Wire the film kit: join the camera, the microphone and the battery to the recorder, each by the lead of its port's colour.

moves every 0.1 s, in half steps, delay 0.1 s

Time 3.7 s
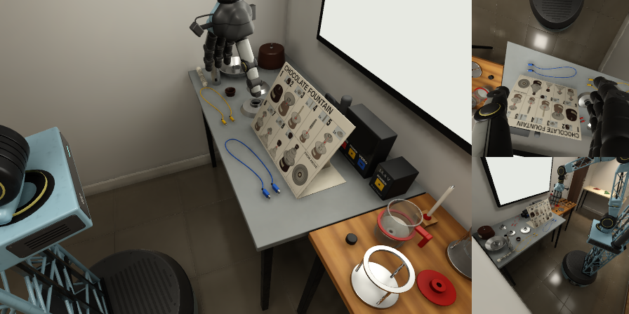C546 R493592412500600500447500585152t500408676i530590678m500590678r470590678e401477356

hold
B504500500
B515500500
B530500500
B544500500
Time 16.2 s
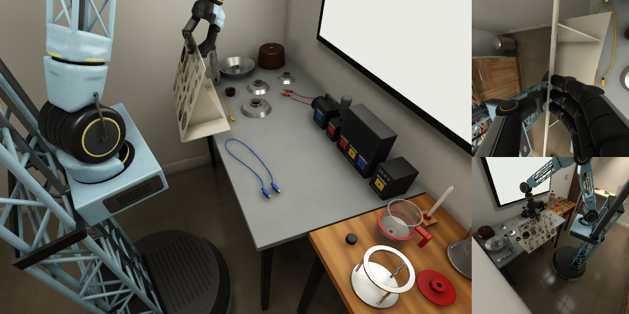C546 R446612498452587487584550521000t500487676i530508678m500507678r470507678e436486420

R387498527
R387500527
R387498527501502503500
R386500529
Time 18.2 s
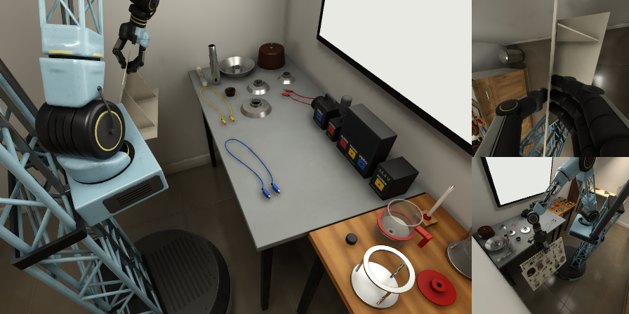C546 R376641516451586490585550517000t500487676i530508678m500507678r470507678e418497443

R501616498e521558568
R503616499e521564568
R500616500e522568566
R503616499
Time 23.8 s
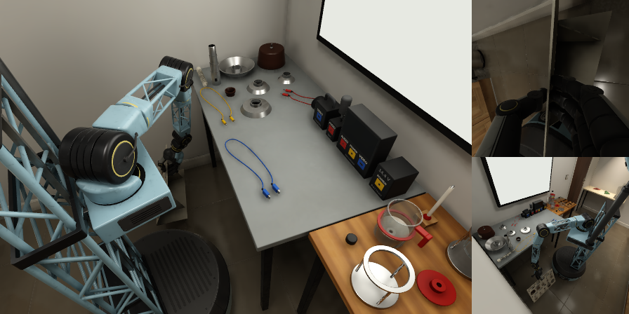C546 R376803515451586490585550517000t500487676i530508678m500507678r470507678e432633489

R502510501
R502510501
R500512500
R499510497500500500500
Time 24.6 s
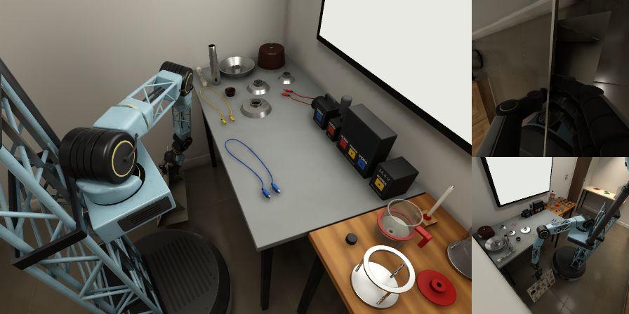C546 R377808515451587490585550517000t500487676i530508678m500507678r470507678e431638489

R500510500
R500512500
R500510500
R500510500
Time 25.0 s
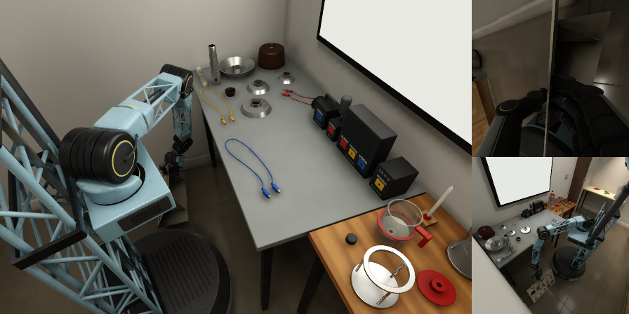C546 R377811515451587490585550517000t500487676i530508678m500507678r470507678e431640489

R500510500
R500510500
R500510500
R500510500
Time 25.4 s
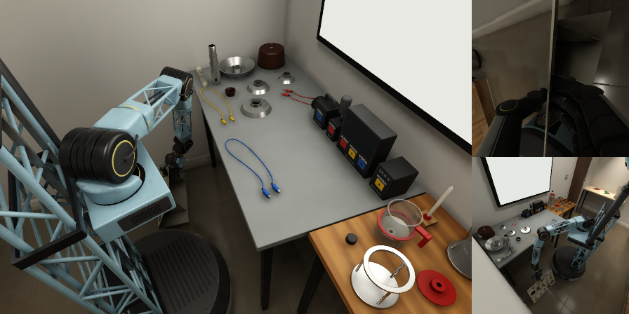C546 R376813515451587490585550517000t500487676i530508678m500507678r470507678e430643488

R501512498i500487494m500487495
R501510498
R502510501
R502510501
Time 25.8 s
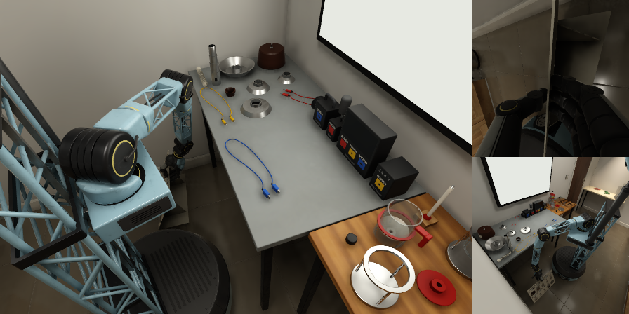C546 R376815515451587490585550517000t500487676i530507678m500507678r470507678e430645488

R502510501
R500510500
R500508500
hold
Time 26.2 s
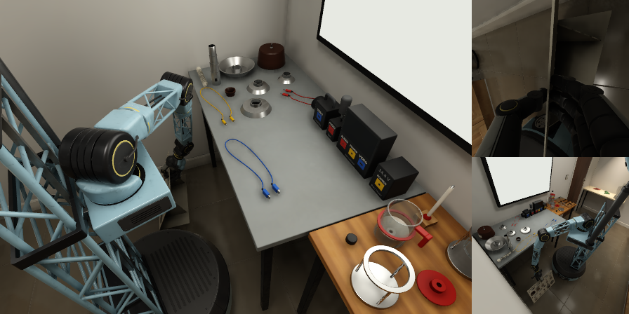C546 R377818515451587490585550517000t500487676i530507678m500507678r470507678e429648487

hold
hold
R500500500
R500504500
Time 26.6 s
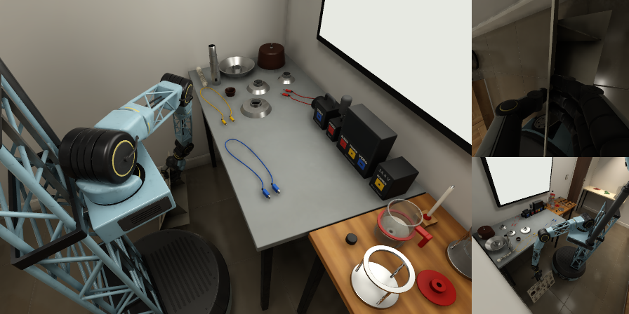C546 R377818515451587490585550517000t500487676i530507678m500507678r470507678e429648487

R500510500
R500510500
R501510498
R501510498
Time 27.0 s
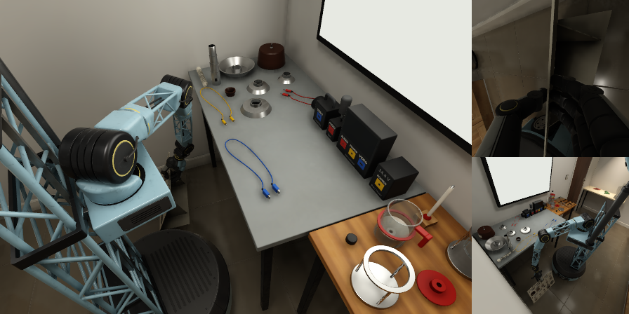C546 R377820516451587490585550517000t500487676i530507678m500507678r470507678e429650487

R501512498
R500510500
R500510500
R500510500
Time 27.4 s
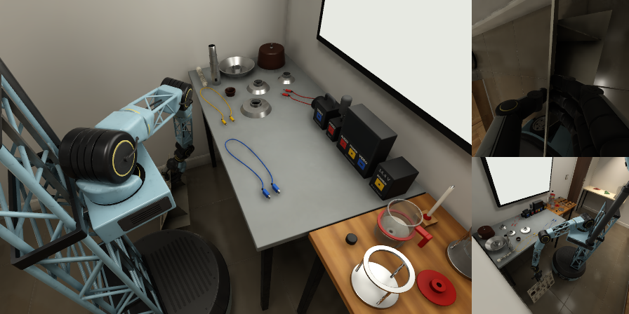C546 R377823515451587490585550517000t500487676i530507678m500507678r470507678e428653486

R500510500
R502510501
R500510500
R500508500
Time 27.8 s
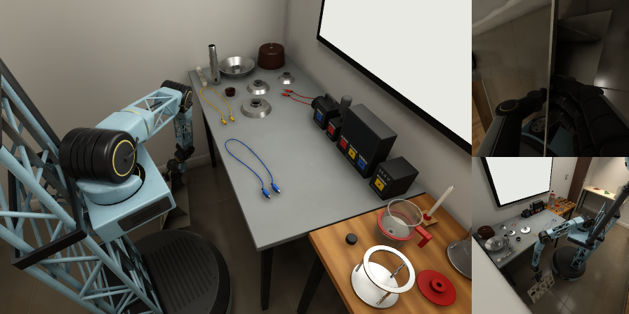C546 R377825515451587490585550517000t500487676i530507678m500507678r470507678e427656485

hold
R502500501
R500498500
hold
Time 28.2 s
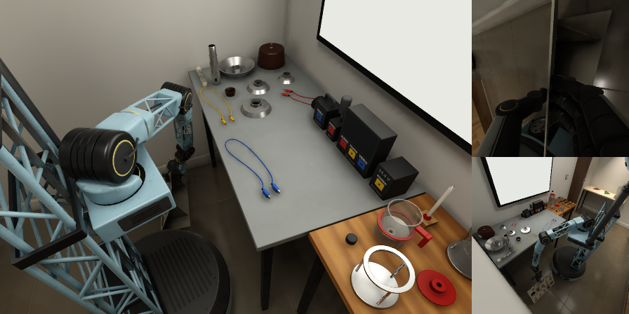C546 R377826515451587490585550517000t500487676i530507678m500507678r470507678e427657485

hold
hold
hold
Re503498502
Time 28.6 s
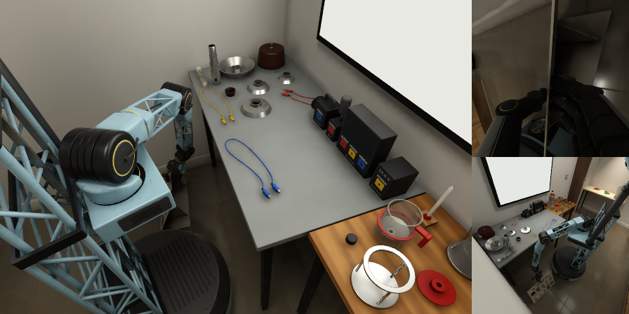C546 R377826515451587490585550517000t500487676i530507678m500507678r470507678e427656485

hold
hold
hold
hold
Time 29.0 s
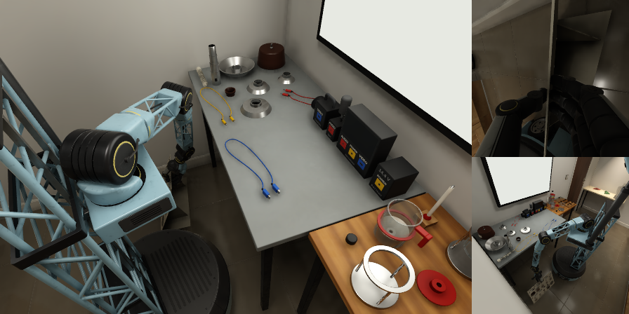C546 R377826516451587490585550517000t500487676i530507678m500507678r470507678e427656486

hold
R500502500
R500504500
R501506498
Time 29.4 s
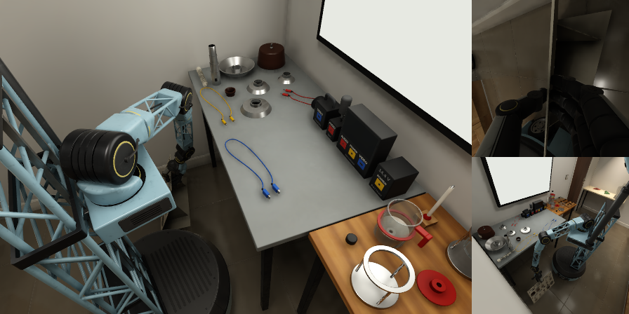C546 R377827515451587490585550517000t500487676i530507678m500507678r470507678e427657485

hold
hold
hold
R503488495500510500500
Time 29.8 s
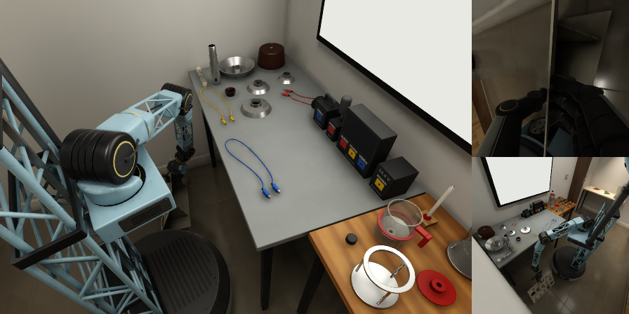C546 R377827515451587490585550517000t500487676i530507678m500507678r470507678e427658485

R506478490499520502500
R509470484499526502500
R510470483499528502500
R510470483499528502500
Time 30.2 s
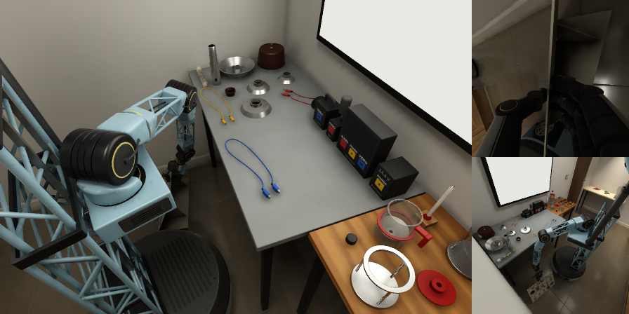C546 R378823513450587497587550505000t500487676i530507678m500507678r470507678e437652485

R510474487499524502500
R505484491499514502500
hold
hold
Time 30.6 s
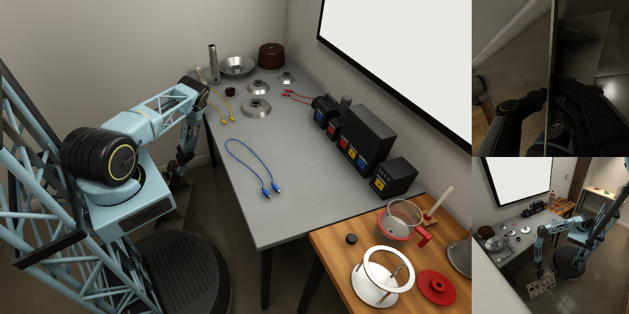C546 R379819511450587503586550493000t500487676i530507678m500507678r470507678e446650482

hold
hold
hold
R501500498
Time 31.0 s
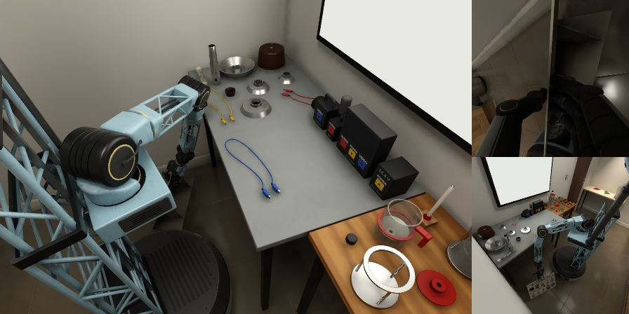C546 R379820511450587503586550493000t500487676i530507678m500507678r470507678e446650482

hold
hold
hold
hold
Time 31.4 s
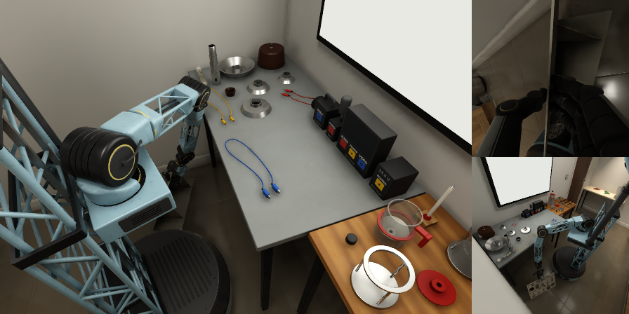C546 R379820511450587503586550493000t500487676i530507678m500507678r470507678e446650482

R500502500502500501500
R500508500
R500512500t500522489m500486494
R500512500
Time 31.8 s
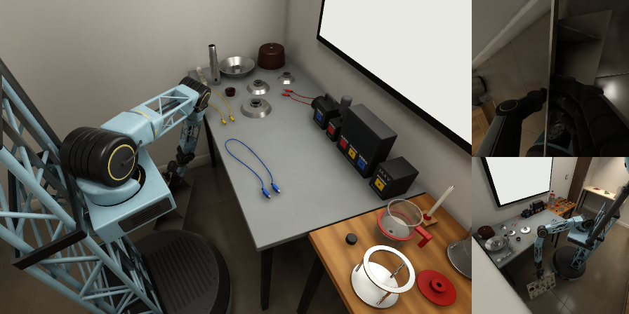C546 R379821511450586504586550493000t500487676i530507678m500507678r470507678e446652482

R502510501
R502510501
R500510500
R500510500
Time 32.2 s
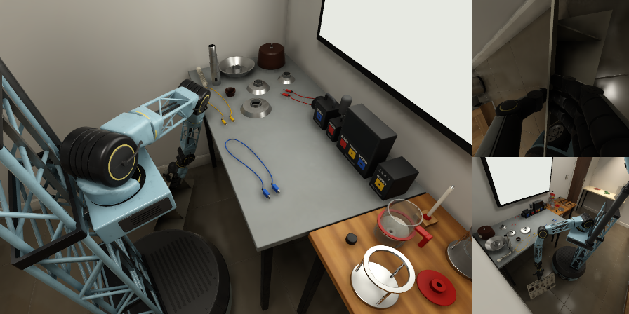C546 R379824511450586504586550493000t500486676i530507678m500507678r470507678e445655481

R500510500
R500510500
R501510498
R500510500
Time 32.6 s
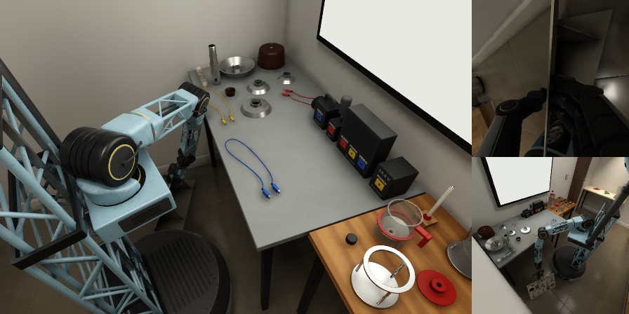C546 R379826511450586504586550493000t500486676i530507678m500507678r470507678e444657481

R500510500
R500510500
hold
hold
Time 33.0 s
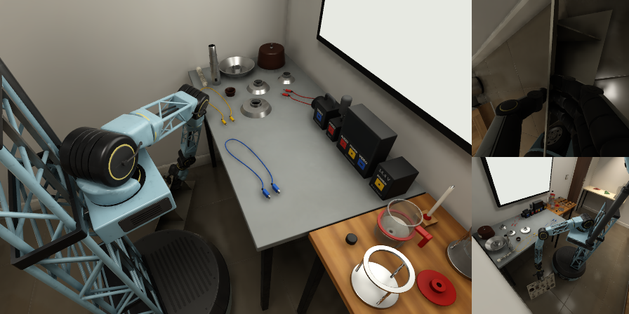C546 R379829511450586504586550493000t500486676i530507678m500507678r470507678e444659480

hold
hold
hold
R500500500
R500506500
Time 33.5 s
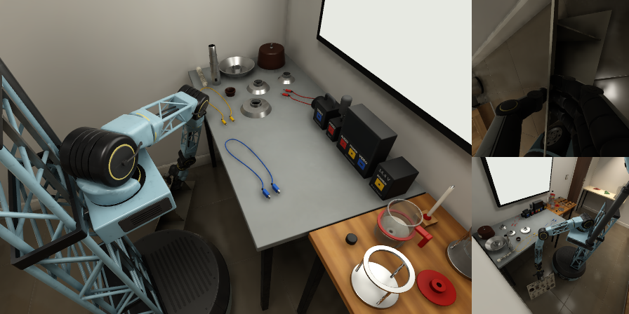C546 R379829511450586504586550493000t500486676i530507678m500507678r470507678e444659480

R500510500
R500510500
R502510501
R502510501
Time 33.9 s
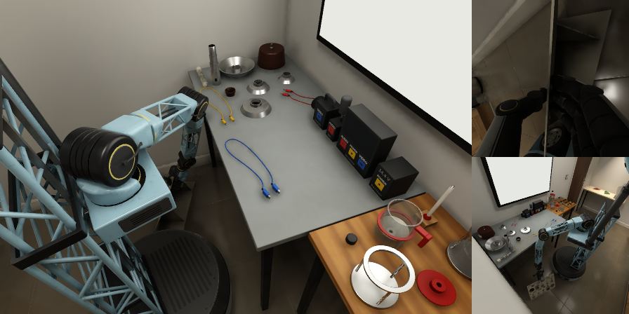C546 R379831511450586504586550493000t500487676i530507677m500507678r470507678e443661480

R500508500
hold
hold
hold
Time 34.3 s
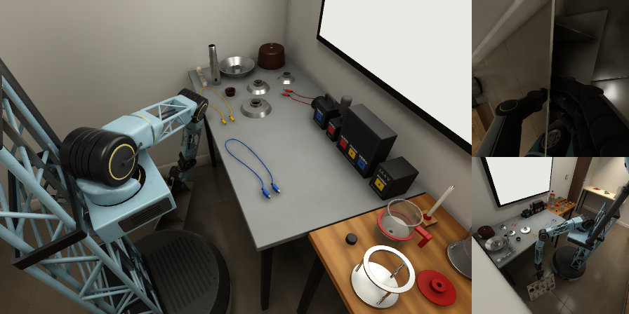C546 R379832511450586504586550493000t500487676i530507677m500507678r470507678e442663480

R500500500t500517492i500494497m500487494r500494497
Rt500508498i500505502m500499500r500505502
Rt500479508i500546509m500527506r500545508
Rt500447508i500590497m500551507r500589497
Rt500425501i500595485m500571501r500604478
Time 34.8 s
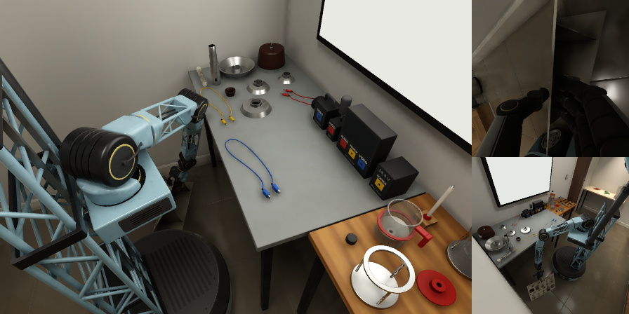C546 R379832511450586504586551493034t500471682i530547687m500529684r470547687e442663480

Rt500438495i500577471m500553497
Rt500466493m500538492r500537479
Rt500481493r500515488
Rt500490495i500506495r500507494
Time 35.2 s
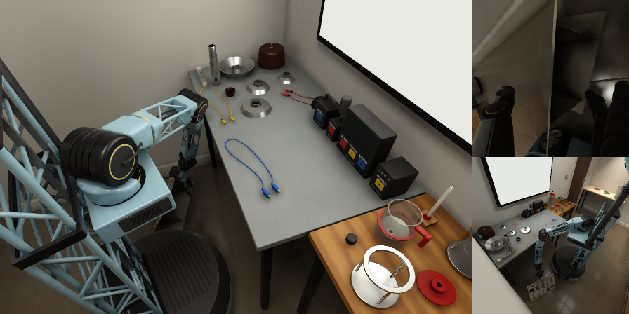C546 R379832511450586504586551493150t500413679i530622660m500587680r470622659e442663480

R503496499t500495497m500502498
R513478498t500503498m500496499
R524454498501500498500t500507499m500492499
R534428497499500497500t500510500m500491500
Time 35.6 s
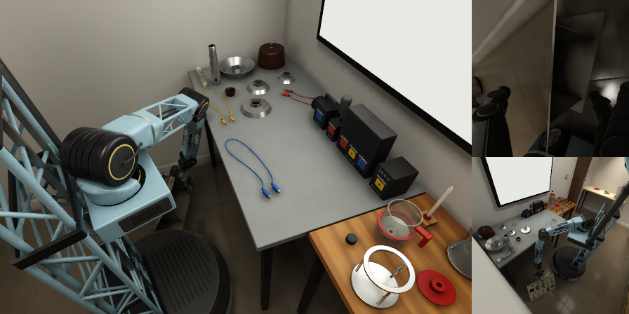C546 R381828511450586504586550493148t500413676i530625657m500585678r470621660e446659480

R537408496499500497500t500510500m500490500
R499502497500500500500t500510500m500490500
Rt500508500m500489500
Rt500506500m500489500
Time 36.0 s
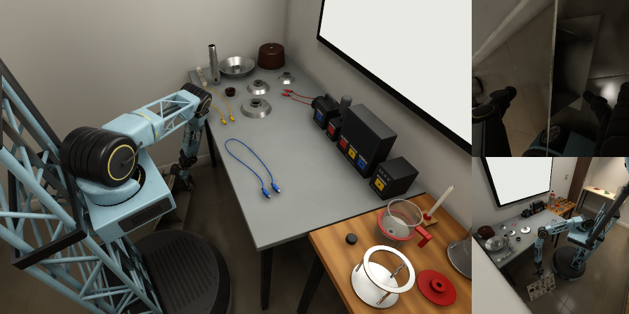C546 R382826510450587504586550493124t500424676i530625657m500572678r470621660e447657480

Rt500506500m500489500
Rt500506499m500489500
Rt500507499m500488500
Rt500508499m500488500
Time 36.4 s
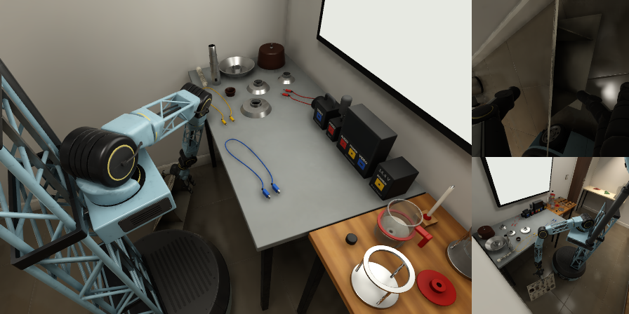C546 R382826510450587504586550493104t500431676i530625657m500559678r470621660e447657480

Rt500508500m500488500
Rt500509500m500489495
Rt500509500m500489490
Rt500510500m500489486
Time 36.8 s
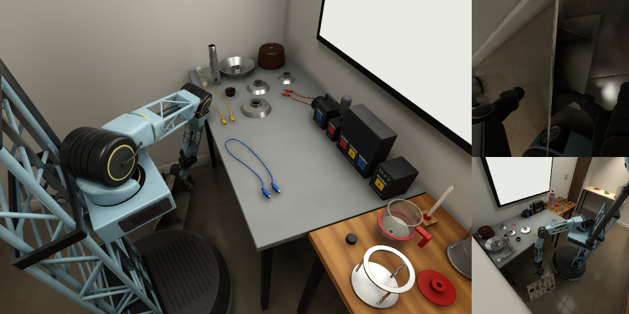C546 R382826510450587504586550493080t500440676i530625657m500543674r470621660e447657480

Rt500510500m500490487
Rt500509499m500490491
Rt500510494m500490495
Rt500511489m500490498
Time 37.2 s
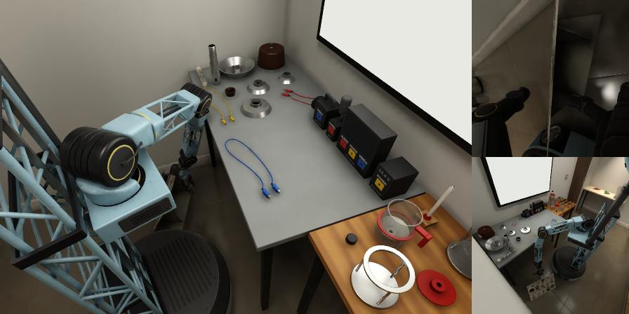C546 R382826510450587504586550493056t500451675i530625657m500531660r470621660e447657480

Rt500511485m500490500
Rt500510486m500495500
Rt500510491m500495500
Rt500508496m500496500
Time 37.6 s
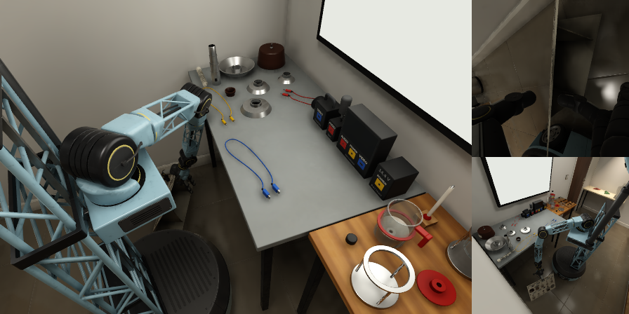C546 R382826510450587504586550493034t500465658i530625657m500522660r470621660e447657480

Rt500507500m500497500
Rt500505501
Rt500506501
Rt500505500
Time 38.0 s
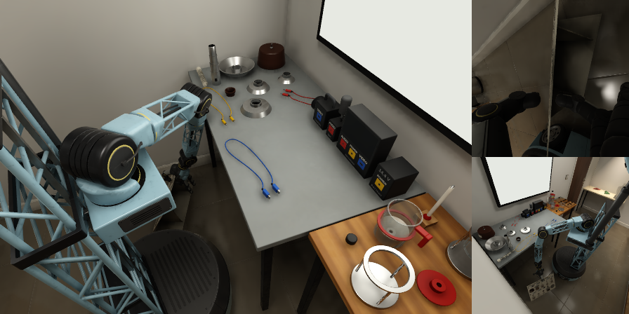C546 R382826510450587504586550493024t500472658i530625657m500519660r470621660e447657480

Rt500505500
Rt500505500
R502494501t500502499i500499501m500495498r500503497
R502486501t500500499i500500499m500499500e497486501
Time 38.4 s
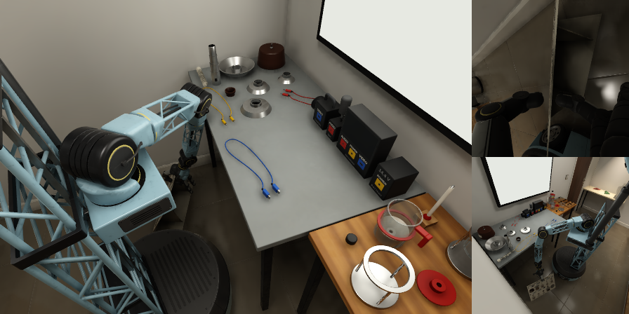C546 R382826510450587504586550493018t500477658i530625657m500519660r470621660e447657480

R502472504t500500499m500499500e497474501
R501462503t500502500m500502501r500505496e497462501
R498454499i500504496e499456502
R498444499i500505496e503446502
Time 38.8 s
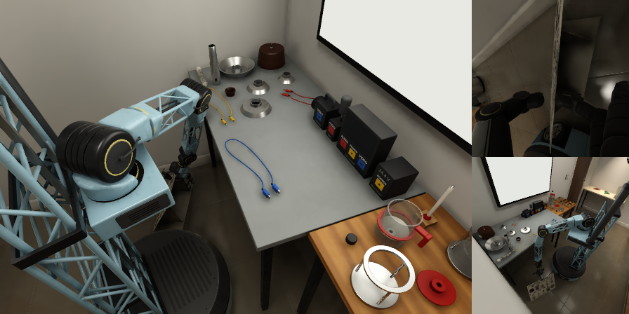C546 R382817510450587504586550493016t500478657i530621661m500518660r470624658e447649480

R500444500e502446501
R498450499e500450500
R498454499i500501499e497454501
R500454500e500454500
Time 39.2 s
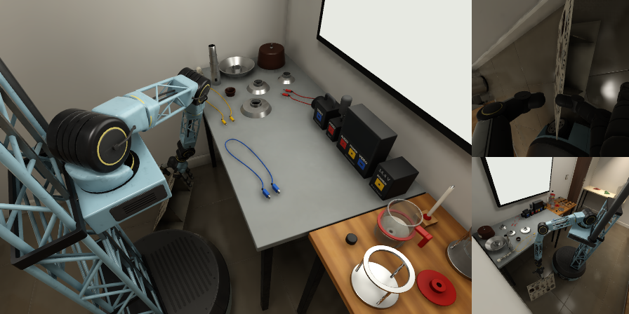C546 R382808510450587504586550493016t500479657i530625657m500518660r470625657e448639480

R501458498e500458500
R501456498e500458500
R500456500e498456499
R500454500e498454499
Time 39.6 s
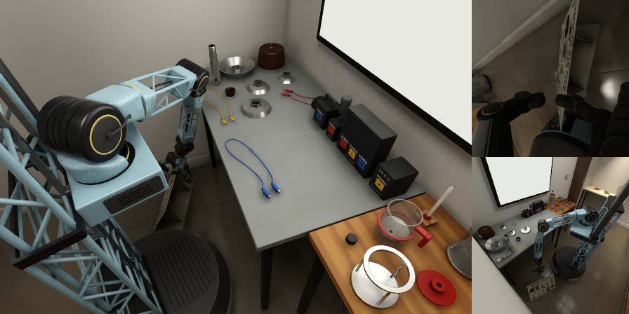C546 R382799510450587504586550493016t500479657i530625657m500519660r470625656e448630480

R500452500e499452502
R500456500e500456500
R500454500e500456500
R499454497e500454500
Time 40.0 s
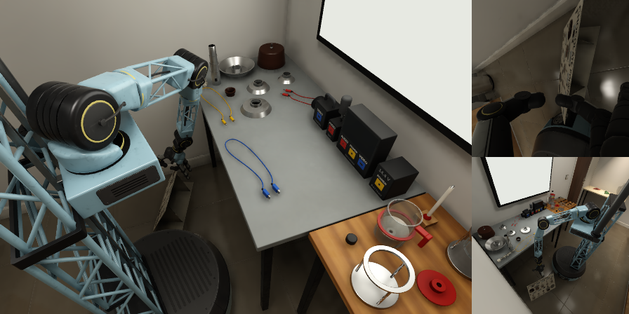C546 R382790510450587504586550493016t500479657i530625657m500519660r470625656e448620480

R500456500e500456500
R500458500e500458500
R500458500e498458499
R500462500e497462498
